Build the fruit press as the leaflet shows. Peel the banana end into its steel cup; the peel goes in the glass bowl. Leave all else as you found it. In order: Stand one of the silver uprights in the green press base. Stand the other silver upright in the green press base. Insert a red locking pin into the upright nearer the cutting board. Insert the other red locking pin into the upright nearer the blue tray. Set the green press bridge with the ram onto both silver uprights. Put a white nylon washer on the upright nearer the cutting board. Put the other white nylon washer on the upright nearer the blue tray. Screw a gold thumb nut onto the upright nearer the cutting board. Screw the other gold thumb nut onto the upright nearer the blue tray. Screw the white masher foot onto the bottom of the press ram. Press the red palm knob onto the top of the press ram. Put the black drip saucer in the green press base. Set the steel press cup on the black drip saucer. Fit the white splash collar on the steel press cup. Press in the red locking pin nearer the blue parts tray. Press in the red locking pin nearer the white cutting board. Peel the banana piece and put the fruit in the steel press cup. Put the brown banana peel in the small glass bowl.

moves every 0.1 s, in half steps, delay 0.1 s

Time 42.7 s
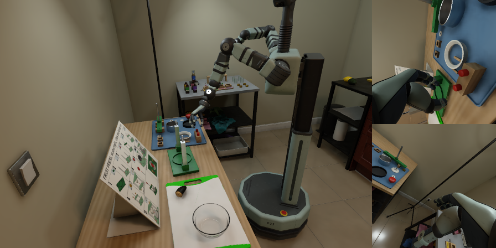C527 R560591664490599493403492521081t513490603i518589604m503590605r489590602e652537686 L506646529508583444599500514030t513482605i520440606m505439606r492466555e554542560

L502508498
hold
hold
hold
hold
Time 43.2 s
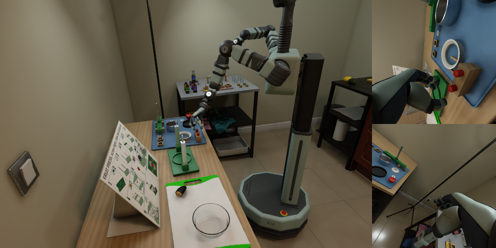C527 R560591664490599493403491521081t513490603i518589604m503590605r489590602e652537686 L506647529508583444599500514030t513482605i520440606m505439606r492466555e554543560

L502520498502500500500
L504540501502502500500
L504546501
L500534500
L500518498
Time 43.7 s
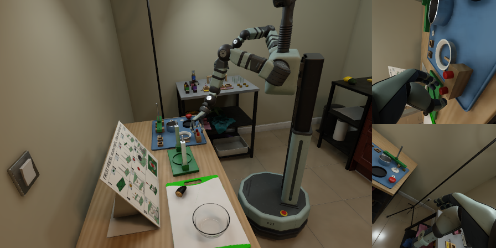C527 R560591664490599493403492521081t513490603i518589604m503590605r489590602e652536686 L506655529508583445599500514030t513482605i520440606m505439606r492466555e551550561

hold
hold
hold
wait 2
Lt500496500i500505500m500505500
Lt500495500i500507500m500506500
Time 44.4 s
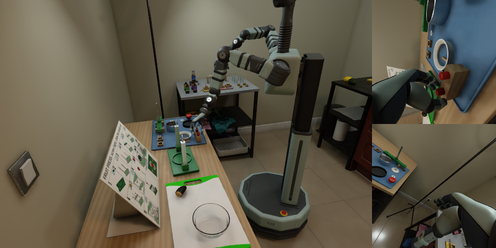C527 R560591664490599493403491521081t513490603i518589604m503590605r489590602e652537686 L506656529508583445599500514030t513482605i520440606m505439606r492466555e551551561

Lt500495500m500506500
Lt500495500i500507499m500506499
Lt500496500i500507499m500506499
Lt500496500i500506500m500506500
Lt500496500i501500500m500505500
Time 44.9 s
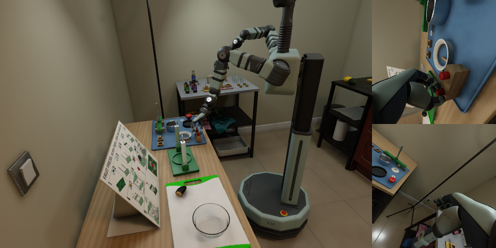C527 R560591664490599493403492521081t513490603i518589604m503590605r489590602e652536686 L506656529507583445599500514012t513475605i520450606m505450605r492466555e551551561

Lt499500500i500499500m500505500
Lt500496499i499504499m500502499
Lt501488496i498509497m500505497r500500498
Lt501484495i499510497m500506496
Li499508497r500500497
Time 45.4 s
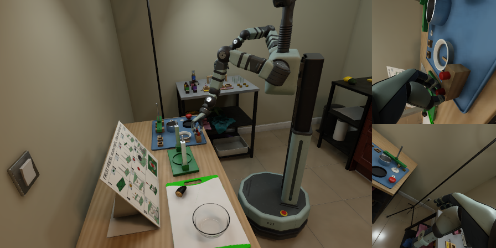C527 R560591664490599493403492521081t513490603i518589604m503590605r489590602e652537686 L506656529508583445599500514009t513473604i520451605m505452605r492466554e551551561

Li499509497
Lm499506497r500500498
Lt502485495i498509497m499507497r500500498
Lt502484495r500500498
Lr500500498
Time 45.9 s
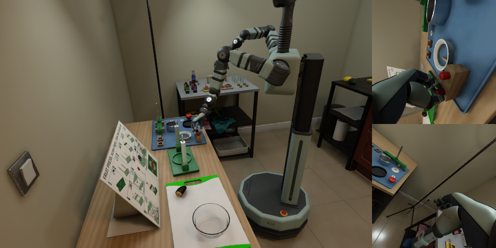C527 R560591664490599493403491521081t513490603i518589604m503590605r489590602e652536686 L506656529507583445599500514008t513473604i521451605m505452605r492466551e551551561

Lt502484494r500500498
Li497510497r500499498
L502500498t502483494r500499498
Lm500508496
Li498511496r500499499
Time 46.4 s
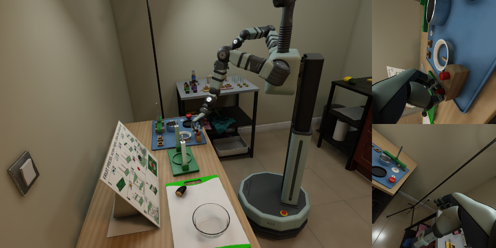C527 R560591664490599493403492521081t513490603i518589604m503590605r489590602e652537686 L506656529507583445599500514008t513472604i520451606m505452605r492465548e551551561

L503500496t502483494
Lt502482493r500499499
L503498496t503481493i498512495m499509496
L505482497
L503464496
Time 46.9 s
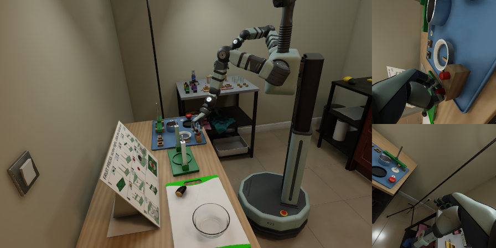C527 R560591664490599493403492521081t513490603i518589604m503590605r489590602e652537686 L506655529507583445599500514008t513472604i521451606m505452605r492464547e551550561

L503454496
L503452496
L503444492502498502500
L502442484505494509500
L504464462515482522500
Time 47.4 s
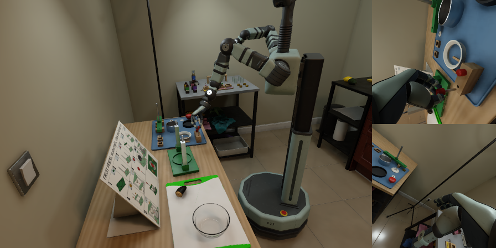C527 R560591664490599493403491521081t513490603i518589604m503590605r489590602e652537686 L507641527505585447599504516008t513473604i521451606m504453605r492464547e556538558

L505494438523472536500
L505512426526466542500
L507516426528464545500
L507516426528464545500
L509516429526464544500
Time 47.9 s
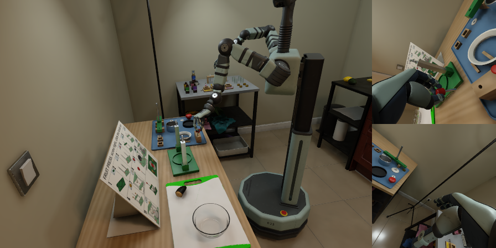C527 R560591664490599493403492521081t513490603i518589604m503590605r489590602e652536686 L508644510484593467581532549008t513473604i521451606m504453605r492464547e550542551

L509516427525464546500
L509516429527466547500
L509518429527466547500
L509518429528464545500
L509520429528464545500
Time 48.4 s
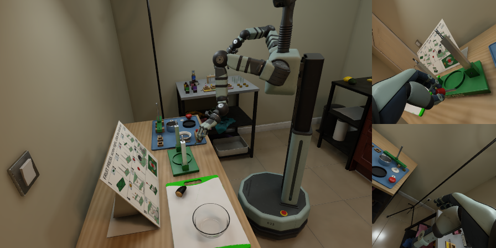C527 R560591664490599493403491521081t513490603i518589604m503590605r489590602e652537686 L509648492456587479545542579008t513473604i521451606m504453605r492464547e542557545

L509518429527464547500
L509518430527464547500t501481493i496512495m501507497
L508518432528464545500
L508520432528466545500
L508520432526466544500
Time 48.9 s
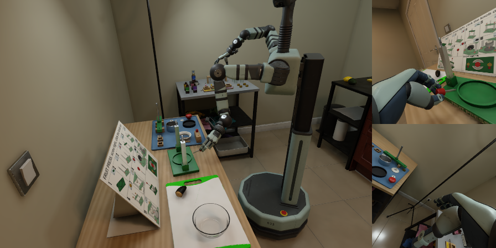C527 R560591664490599493403491521081t513490603i518589604m503590605r489590602e652537686 L510652476432571479506533594008t513473604i520451606m506453605r492464547e537572534

L501526438524468542500
L494530445523472536500
L483536463515482522500
L476536482
L483524495
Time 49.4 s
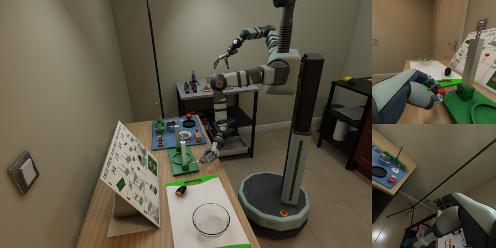C527 R560591663490599493403491521081t513490603i518589604m503590605r489590602e652537686 L507660464421555474480517596008t513473604i520451606m506453605r492464547e537582525

hold
L502500500500500500500
hold
L502500500500500502500
L500504502498498510500
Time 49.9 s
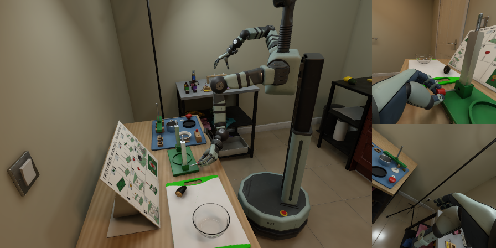C527 R560591664490599493403491521081t513490603i518589604m503590605r489590602e652536686 L506662464420555474480517596008t513473604i520451606m506453605r492464547e537583525

L497508506497498520500
L495506505497498518500
L494502501
L492500499499500504500
L490500497
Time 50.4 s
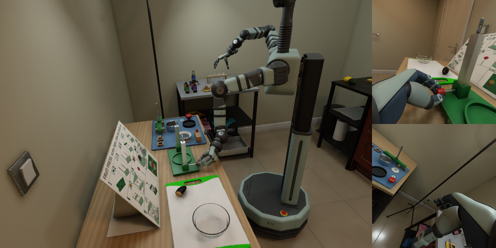C527 R560591664490599493403492521081t513490603i518589604m503590605r489590602e652536686 L504663465415545472477517596008t513473604i520451606m506453605r492464547e538589526

L490500497
L490498497t503481493m499507496
L490498497
L490498497
L490498497
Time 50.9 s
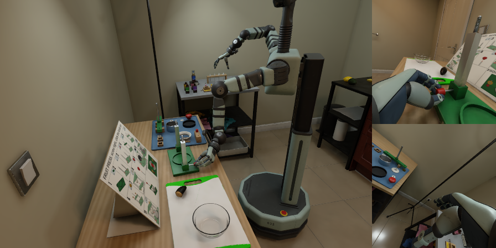C527 R560591664490599493403491521081t513490603i518589604m503590605r489590602e652536686 L501663464415545472477517596008t513473604i520451606m505453605r492464547e538589526

L490500498
L490500498
L490500497
L488498496
L488498496
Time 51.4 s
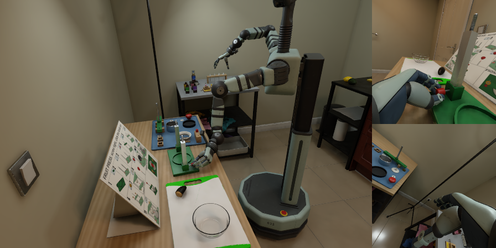C527 R560591664490599493403491521081t513490603i518589604m503590605r489590602e652536686 L498663463415545472477517596008t513473604i520451606m505453605r492464547e538589525

L490500497
L490500497
L490498498
L490498498
L492500499
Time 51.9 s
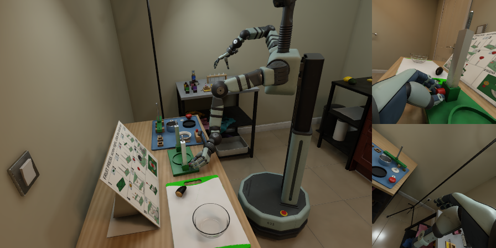C527 R560591664490599493403491521081t513490603i518589604m503590605r489590602e652536686 L495662463415545472477517596008t513473604i520451606m505453605r492464547e538589525

hold
hold
Lt501487496i499509497m500504498
Lt500497499i500502499m500501499
Lt500501500i500499500m500499500
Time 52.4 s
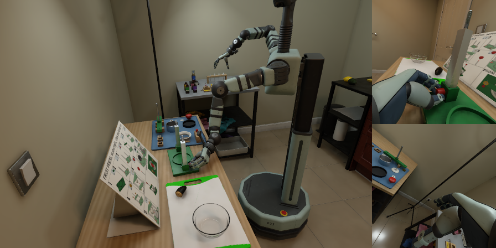C527 R560591664490599493403491521081t513490603i518589604m503590605r489590602e652536686 L495663462415545472477517596009t513473604i520450606m505452605r492464547e538589525

hold
Lt500501500i499500500
Lt500501500i499500500m500499500
Lt500504500i499497500m500497500
Lt500507500i499492499m500490500r500501503
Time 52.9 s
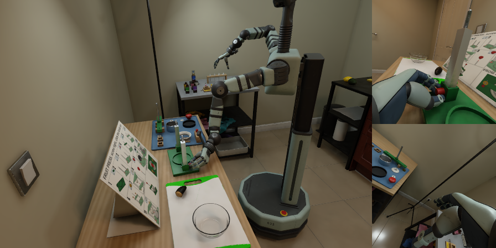C527 R560591664490599493403492521081t513490603i518589604m503590605r489590602e652536686 L495663463415545472477517596014t513475604i519447606m505450605r492464547e538589525

Lt500508500i500489498m500486499r500501504
Lt500505500i501493499m500491500r500501504
Li501497500m500497500r500501505
Lr500501504
L502498498r500501504
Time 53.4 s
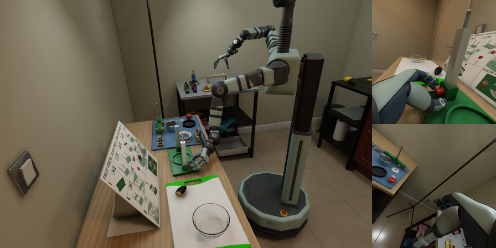C527 R560591664490599493403492521081t513490603i518589604m503590605r489590602e652536686 L494663463415545472477517596031t513482604i520438605m505439605r492466553e538589525

Li500501500
L506496499
L522492503
L536480505
L542460506
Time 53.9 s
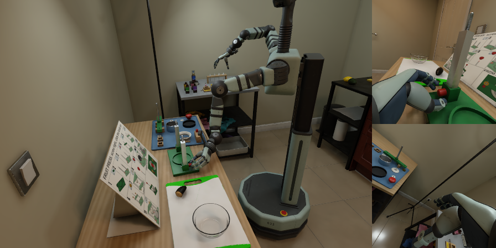C527 R560591664490599493403492521081t513490603i518589604m503590605r489590602e652536686 L498661463415545472477517596030t513482604i520439605m505439605r492466555e538587525

L540442506
L536434505
L528440504
L516466500
L506488499
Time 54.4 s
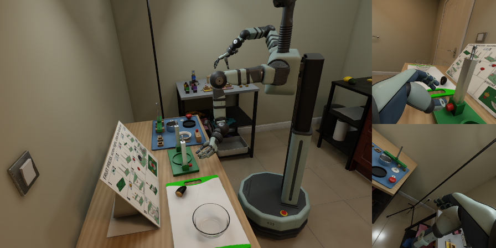C527 R560591664490599493403491521081t513490603i518589604m503590605r489590602e652536686 L506648465415545472477517596030t513482604i520439605m505439605r492466555e536575525

hold
hold
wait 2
L502498500
L502498502
hold
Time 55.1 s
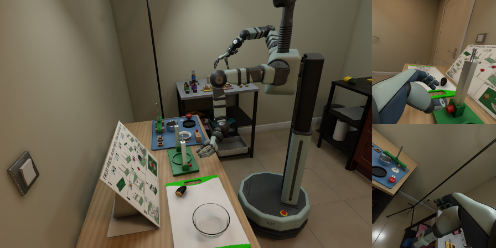C527 R560591664490599493403492521081t513490603i518589604m503590605r489590602e652536686 L506647465415545472477517596030t513482604i520439605m505439605r492466555e536575525

hold
hold
B501498501
B504490504
B511476510
B517462517
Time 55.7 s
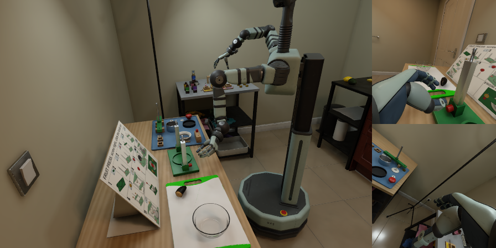C527 R559590664490599493402491520081t513490603i518589604m503590605r489590602e650536691 L506648466416545472476516596030t513482604i520439605m505439605r492466555e537574529

B523452522
B524448523
B524448522
B521454520
B516466515
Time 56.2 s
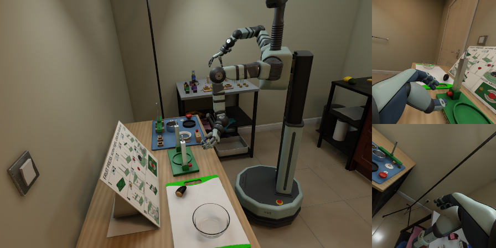C527 R549591688491599491401492513081t513490603i518589604m503590605r489590602e639536719 L512647485418545465469517594030t513482604i520439605m505439605r492466555e538575548

B509480509
hold
hold
hold
hold
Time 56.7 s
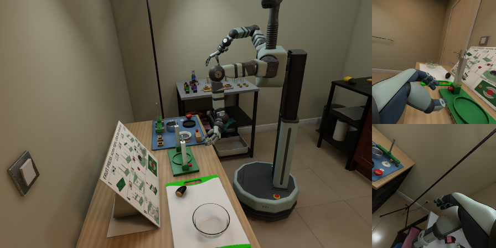C527 R547590691491599492401491510081t513490603i518589604m503590605r489590602e636536724 L514648488419545463467517593030t513482604i520439605m505439605r492466555e538575552

hold
hold
hold
hold
hold
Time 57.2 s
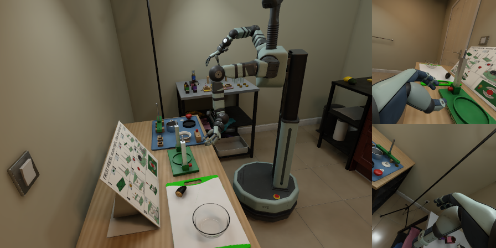C527 R546591692491599492401492510081t513490603i518589604m503590605r489590602e636537724 L514647489419545463467517593030t513482604i520439605m505439605r492466555e538574552

hold
L499496518493512483500
L494494540485522463500
L492492551481528453500
L492492555480532448500
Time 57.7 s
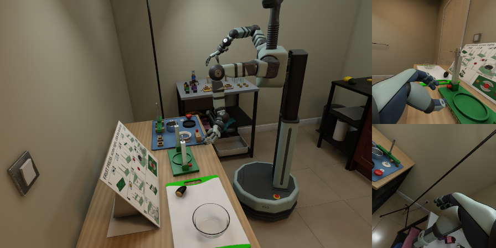C527 R546591692491599492401492510081t513490603i518589604m503590605r489590602e636536724 L513647495426559469484530594030t513482604i520439605m505439605r492466555e538571557

L492494555478534446500
L490494555478534446500
L490494555478532446500
L490494555480532448500
L489496557480532446500
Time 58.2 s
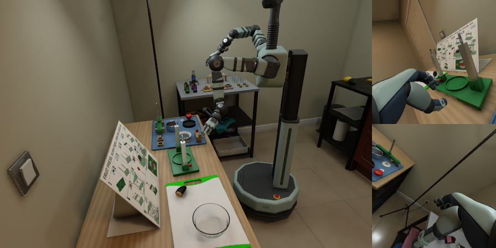C527 R546591692491599492401492510081t513490603i518589604m503590605r489590602e636536724 L510647509449582474525543587030t513482604i520439605m505439605r492466555e540559566

L489496557478532446500
L489496557478532446500
L489496559480534446500
L489498559480534446500
L489498557480534446500
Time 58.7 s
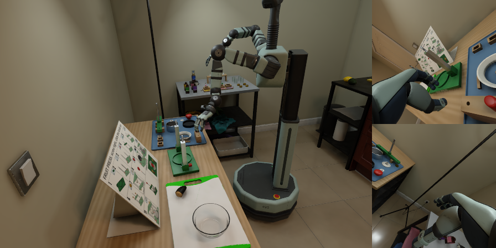C527 R547591692491599492401492510081t513490603i518589604m503590605r489590602e636536724 L508646525487593466570533563030t513482604i520439605m505439605r492466555e545546574

L489498557478532446500
L489498557478532448500
L490500555479530450500
L492500549483528455500
L495500530490518472500
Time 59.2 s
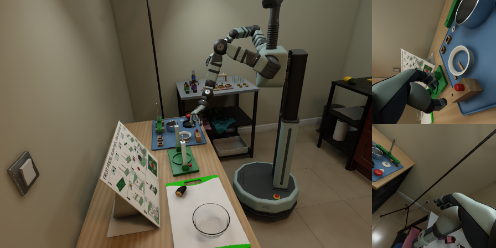C527 R546591692491599492401492510081t513490603i518589604m503590605r489590602e636536724 L506646538514586451592507539030t513482604i520439605m505439605r492466555e549543583

L501498508498506490500
hold
hold
L500500498
hold
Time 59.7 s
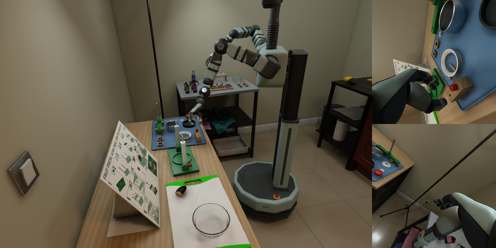C527 R547591692491599492401491510081t513490603i518589604m503590605r489590602e636537724 L505646541519583448594500534030t513482604i520439605m505439605r492466555e549543583

L500514498
L499538496
L499552494
L499548494500502502500
L501530496
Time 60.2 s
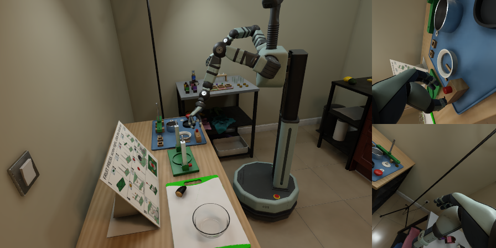C527 R546591692491599492401491510081t513490603i518589604m503590605r489590602e636537724 L505654540519583448594500534030t513482604i520439605m505439605r492466555e546551583

L502514498
L502502500500500500500
hold
L502498498
hold
